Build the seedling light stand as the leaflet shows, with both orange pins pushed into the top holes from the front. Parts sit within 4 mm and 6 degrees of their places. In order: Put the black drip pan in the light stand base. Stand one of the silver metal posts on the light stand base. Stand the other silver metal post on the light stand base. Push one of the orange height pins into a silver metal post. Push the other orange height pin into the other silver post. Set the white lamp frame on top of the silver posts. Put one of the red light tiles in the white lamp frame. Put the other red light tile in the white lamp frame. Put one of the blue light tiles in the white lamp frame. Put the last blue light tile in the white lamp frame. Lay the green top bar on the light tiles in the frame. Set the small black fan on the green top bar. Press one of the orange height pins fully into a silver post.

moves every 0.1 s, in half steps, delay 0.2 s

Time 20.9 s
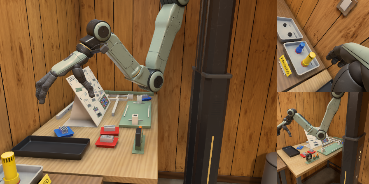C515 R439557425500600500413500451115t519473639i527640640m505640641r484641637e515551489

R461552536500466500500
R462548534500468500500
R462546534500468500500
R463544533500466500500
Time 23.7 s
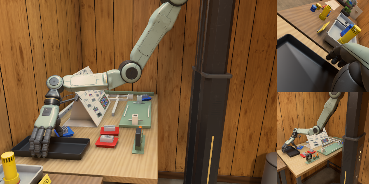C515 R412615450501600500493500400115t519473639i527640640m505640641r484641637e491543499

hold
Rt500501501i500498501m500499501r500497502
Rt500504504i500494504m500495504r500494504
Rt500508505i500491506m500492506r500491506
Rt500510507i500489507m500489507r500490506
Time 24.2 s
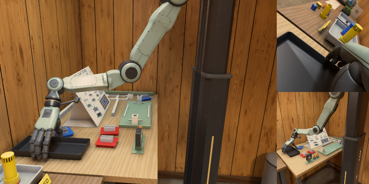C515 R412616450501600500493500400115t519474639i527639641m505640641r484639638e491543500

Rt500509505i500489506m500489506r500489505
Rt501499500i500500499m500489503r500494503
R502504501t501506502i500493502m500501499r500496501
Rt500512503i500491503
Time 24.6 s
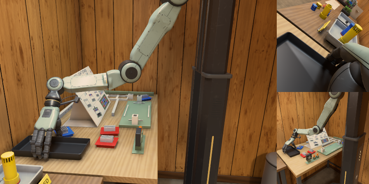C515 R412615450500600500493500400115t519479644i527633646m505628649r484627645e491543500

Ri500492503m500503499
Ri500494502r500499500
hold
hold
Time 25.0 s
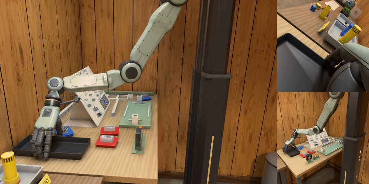C515 R412615450500600499493499400115t520480644i527632646m505629648r484625645e491543500

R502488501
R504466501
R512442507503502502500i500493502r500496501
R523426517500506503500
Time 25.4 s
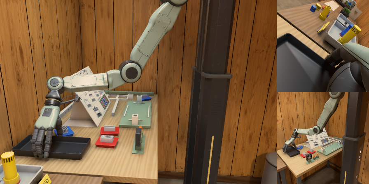C515 R413613450501600499493499400115t520481645i527631647m505628648r484626645e492544500

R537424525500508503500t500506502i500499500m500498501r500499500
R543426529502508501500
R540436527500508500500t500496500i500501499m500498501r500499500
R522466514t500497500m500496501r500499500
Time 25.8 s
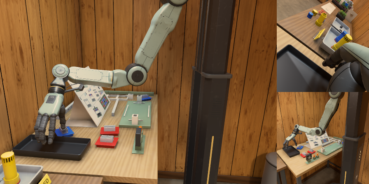C515 R419597454498600500489500401113t519491647i527619651m505627649r484622646e503549503

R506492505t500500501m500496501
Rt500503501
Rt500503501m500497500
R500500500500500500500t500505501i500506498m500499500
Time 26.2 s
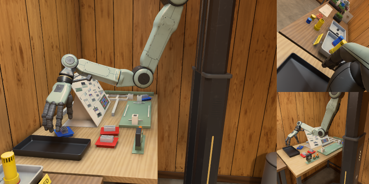C515 R423591457498600500486500401112t519489648i527616652m505623650r484622646e505550504

R495508494t500502501i500508498m500502500r500502499
R480524483500498500500t500493497i500515495m500509497r500509496
R467538473501498498500t498483492i501520491m500515492r500513494
R459546467500498497500t499481491i501517491m500515492r500513494
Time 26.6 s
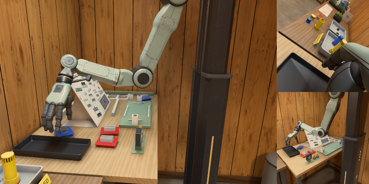C515 R421592456498600500486499401110t519493649i527619651m505623650r484623645e503550503

R466546472500496497500t498486493i500508494m500510494r500511494
R482540487500498500500t501494496i500507494
R497528498t500498498i500504497
Rt502500498i500503498
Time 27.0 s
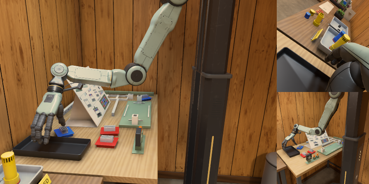C515 R414602450501600500488500401115t518473641i527636643m505639641r484638637e496546500

R500500500
hold
hold
R499516502500498500500
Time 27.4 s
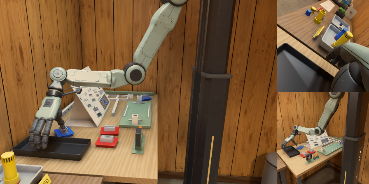C515 R414605450500600500488500401115t520473639i527639640m505640641r484640636e496546500

R499530502
R499536502
R499536502
R500534500
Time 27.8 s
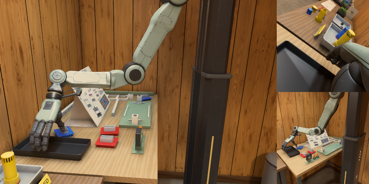C515 R414609450500600500489500401115t520473639i527639640m505640641r484640636e495545500

R500528500
R500516500
hold
hold
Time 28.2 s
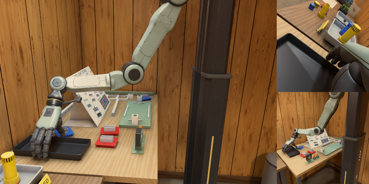C515 R414616450500600500489500401115t520473639i527639640m505640641r484640636e494545500

Rt500501501i500499501m500499501r500499501
Rt500505504i500495504m500495504r500496503
Rt500508506i500492506m500492506r500492506
Rt500511507i500489507m500489507r500490507
Ri500489506m500489506r500489506
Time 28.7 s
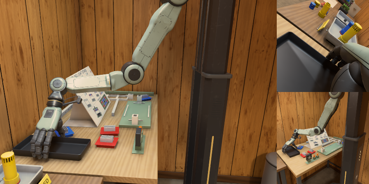C515 R414616450500600500489500401115t520475641i527637643m505637643r484638638e494545500

Rt500502500i500497500m500489503r500489504
Rt501511504i500491504m500501499r500494502
Rt500515505i500492503r500501500
Rt499516505i500492503m500503498r500498500
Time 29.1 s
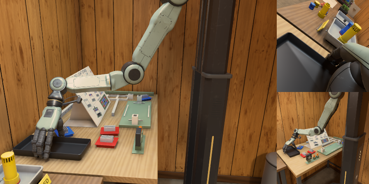C515 R414616450500600500489500401115t520478644i527632646m505626649r484626645e494545500

Rt499516505i499489504m500500499r500499500
Rt500514505r500498501
hold
hold
R500486503i500491503r500501500
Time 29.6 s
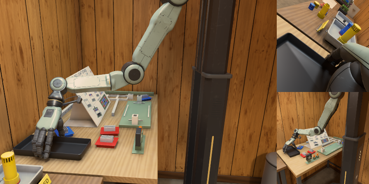C515 R414616450500600499489499401115t519476643i527634646m505628647r484626645e494545500

R502464504
R508440506503502500500
R517420510502508501500t500514504i500498500r500496501
R531414515502512501500t500508502i500499500m500498501r500498500
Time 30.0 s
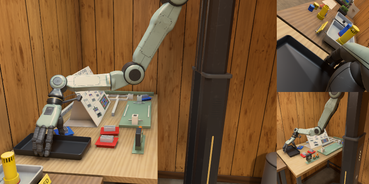C515 R414610450500600500489500401115t520482646i527627648m505629647r484627645e496546501

R536414519502514501500t500496499i500502500m500502500r500499500
R529430519502514501500t500497500i500500499m500499502r500497500
R514466511501508498500t500498500i500501499m500497502
Rt500502501r500497500
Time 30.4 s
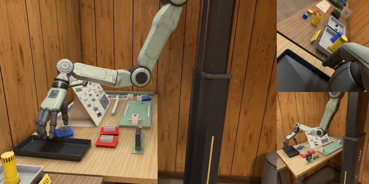C515 R419594453498600501481500402112t520492649i527619651m505628648r484625646e504550503

Rm500495501
Rm500496500
Ri500501500r500501500
R500500497t500502500i500497500m500498500r500498500
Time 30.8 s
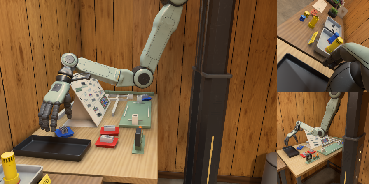C515 R421589455499600501477501403112t520492649i527620650m505624650r484621646e506550503

R493508485504500495500t500506500i500493500m500496500r500495500
R487512473508498493500t500509500i500490500m500492500r500491500
R484510468509498492500t499510500i500490500m500490500r500490500
R482506467508500493500t499510500i500490500m500489500r500489500
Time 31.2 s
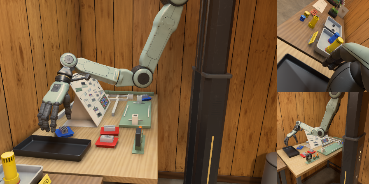C515 R420590453501600503478503403103t520496649i527615650m505620650r484618646e502549501

R484504468508500493500t500511500i500490500m500489500r500489500
R487504468508498493500t500511500i500489500m500489500r500489500
R485504469508498493500t500510500i500489500m500489500r500489500
R484506468506500492500t500509500i500489500m500489500r500489500
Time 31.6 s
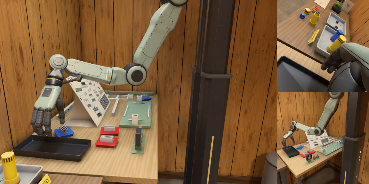C515 R417592446507599510479511403077t519509649i527602650m505606650r484604646e494544496

R484508471506500492500t500509500i500489500m500489500r500489500
R486508475506498492500t500509500i500489500m500489500r500489500
R488510479506498492500t500509500i500495500m500489500r500495500
R490514480505498494500t500509500i500495500m500495500r500495500
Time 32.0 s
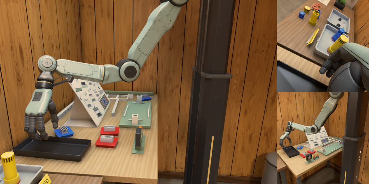C515 R414594439514598515481518403051t519520649i527588650m505592650r484590646e486538490

R490520480504494495500t500503500m500495500r500496500
R492526484505494496500t500504500
R494530488504496498500t500503499i500497499m500498500
R498532493503496500500t500501500i501500500
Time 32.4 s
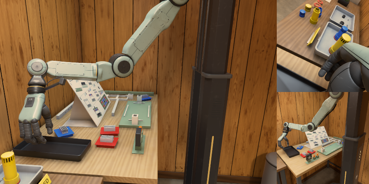C515 R412597435518596520485523404036t519528649i527582650m505583650r484583646e479532486

R498530496t500501500
R498524499m500499500
R500514500
hold
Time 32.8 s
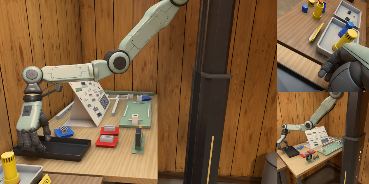C515 R411604434519596522488525404033t519530649i528581650m505582650r484582646e477529484

hold
hold
R500518500
R499534502
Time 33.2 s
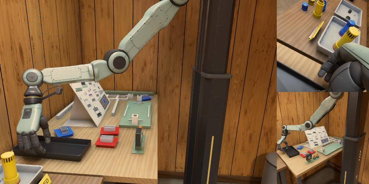C515 R411605434519596522487525404032t519531649i528582650m506581650r484582646e477529484

R499538502
R498532499
R500520500
R500506500499498502500
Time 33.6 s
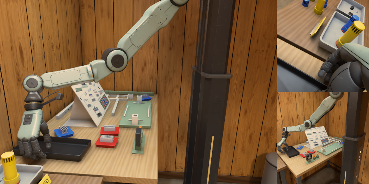C515 R411613434519596522487525404032t519531649i528582650m506581650r484582646e475527483

hold
Rt500502500i499498500m500499500r500498500
Rt500506500i499495500m500496500r500494500
Rm500496500
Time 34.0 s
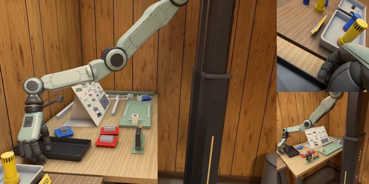C515 R411614434518596522488524404031t519531649i528581650m506581650r484582646e474527483

Rt500505500i500495500m500496500r500494500
Rt500505500i500495500m500496500r500494500
Rt500505500i500495500m500496500r500494500
Rt500505500i500494500m500495500r500494500
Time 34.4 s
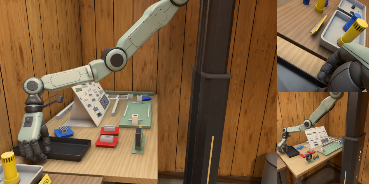C515 R411614434518596522488524404019t520538649i527575650m506576650r484574646e474527483

Rt500505500i500494500m500495500r500494500
Rt500505500i500494500m500495500r500494500
Rt500505500i500494500m500495500r500494500
Rt500505500i500494500m500495500
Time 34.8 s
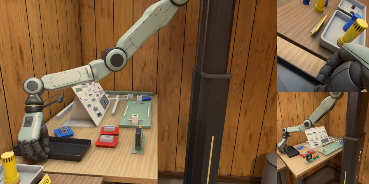C515 R411614434518596522488524404006t520544649i527568650m506570650r484567646e474527483

Rt500501500m500495500r500498499
Ri500499499m500495500
Rt500509497i500494498m500499499r500498499
Rt502521493i500489496m500498498r500498499
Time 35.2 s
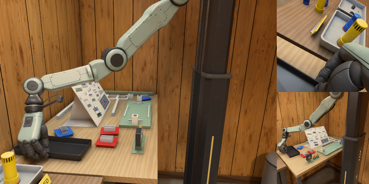C515 R411614434518596522488524404001t520544650i527564651m506565650r484564646e474527483

Rt503531487i499483493m500495496r500497499
Rt504532486i499482492m500493496r501496498
Ri499481492
hold
